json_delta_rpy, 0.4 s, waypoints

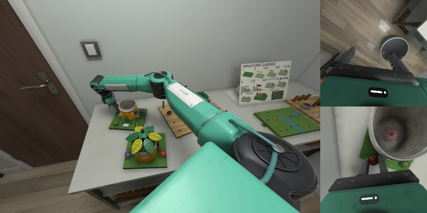R 759 -182 59, -6 -24 -97, -98 22 1, 28. L 359 503 313, 0 0 -100, 0 -100 0, 110. Base. Head -38 42. Camera 121 -49 602, 58 -46 -67, -61 -79 0

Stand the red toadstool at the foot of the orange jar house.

{"right": {"position": {"x": -0.3, "y": -0.1, "z": -8.8}, "grip": 0.16}, "left": {"position": {"x": -0.1, "y": -0.4, "z": 0.2}}}
